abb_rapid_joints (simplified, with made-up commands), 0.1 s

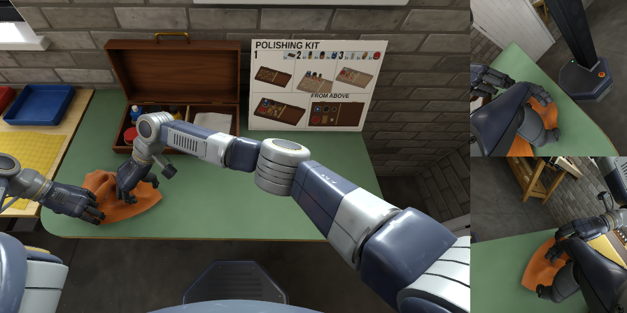R joints -32 61 -61 34 87 -66 -74, 356 269 52, 0 0 -100, -57 82 0, 53, tips 15 13 124, 24 81 125, 7 81 125, -10 41 66, -22 39 60. L joints 92 53 -88 68 85 -101 -125, 294 433 15, 0 -1 -100, 24 97 -1, 50, tips 13 -14 124, 24 -79 125, 6 -79 125, -10 -40 66, -22 -39 60. Torso joints 631. Base. Head 0 59. Camera 100 2 676, 52 0 -86, 0 -100 0
T_ROB_R: MoveAbsJ [-32.2,60.9,-61.2,34.2,86.8,-66.2,-73.6], v10, fine, tool0;
T_ROB_R: g_MoveTo 52.7;
T_ROB_R: Set_thumb [14.8,13.2,124.0];
T_ROB_R: Set_index [23.8,80.8,125.0];
T_ROB_R: Set_middle [6.6,80.9,125.3];
T_ROB_R: Set_ring [-9.9,40.6,65.8];
T_ROB_R: Set_little [-21.6,39.2,59.7];
T_ROB_L: MoveAbsJ [91.8,52.9,-87.6,67.7,85.0,-100.7,-125.4], v10, fine, tool0;
T_ROB_L: g_MoveTo 50.3;
T_ROB_L: Set_thumb [13.4,-13.9,123.5];
T_ROB_L: Set_index [23.7,-79.2,125.4];
T_ROB_L: Set_middle [6.4,-79.3,125.0];
T_ROB_L: Set_ring [-10.2,-39.9,66.0];
T_ROB_L: Set_little [-21.7,-38.8,59.7];
Set_torso [630.6];
Set_base [0.0,0.0,0.0];
Set_head [0.0,58.7];

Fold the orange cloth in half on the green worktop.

T_ROB_R: MoveAbsJ [-31.6,59.4,-61.7,36.4,86.0,-65.9,-73.1], v100, fine, tool0;
T_ROB_R: g_MoveTo 44.6;
T_ROB_R: Set_thumb [14.8,18.1,124.0];
T_ROB_R: Set_index [23.8,75.8,125.0];
T_ROB_R: Set_middle [6.6,75.9,125.3];
T_ROB_R: Set_ring [-9.9,40.7,65.5];
T_ROB_R: Set_little [-21.6,39.4,59.5];
T_ROB_L: MoveAbsJ [92.2,52.6,-87.9,68.3,84.4,-100.1,-125.3], v30, fine, tool0;
T_ROB_L: g_MoveTo 42.8;
T_ROB_L: Set_thumb [14.4,-18.9,124.5];
T_ROB_L: Set_index [23.7,-74.2,125.4];
T_ROB_L: Set_middle [6.4,-74.3,125.0];
T_ROB_L: Set_ring [-10.3,-39.9,65.9];
T_ROB_L: Set_little [-21.4,-38.7,59.7];
Set_base [0.0,0.1,0.0];
